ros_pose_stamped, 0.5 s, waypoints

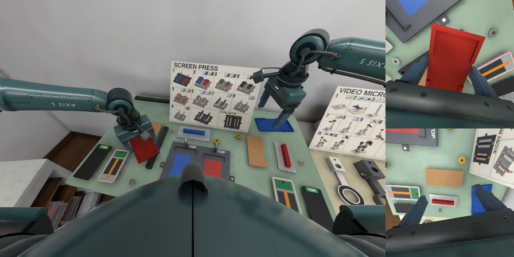R 435 -266 212, -1 -1 -100, 100 9 -1, 97. L 388 199 93, 0 0 -100, -55 84 0, 84. Base. Head 0 50. Camera 106 0 526, 64 0 -77, 0 -100 0
right_pose: {position: {x: 0.4354, y: -0.2663, z: 0.2119}, orientation: {x: -0.675, y: -0.737, z: 0.005, w: 0.002}}
right_gripper: {position: 0.0970}
left_pose: {position: {x: 0.3875, y: 0.1990, z: 0.0931}, orientation: {x: 0.287, y: -0.958, z: -0.001, w: 0.001}}
left_gripper: {position: 0.0837}
base: {forward: 0.0000, left: 0.0000, turn_left: 0.000}
head: {pan: 0.000, tilt: 0.874}

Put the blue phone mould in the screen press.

right_pose: {position: {x: 0.4651, y: -0.3099, z: 0.1767}, orientation: {x: -0.896, y: -0.444, z: 0.004, w: 0.001}}
left_pose: {position: {x: 0.3421, y: 0.0796, z: 0.1097}, orientation: {x: 0.120, y: -0.993, z: 0.000, w: 0.005}}
left_gripper: {position: 0.0800}
base: {forward: -0.0001, left: 0.0001, turn_left: 0.000}
head: {pan: -0.002, tilt: 0.872}
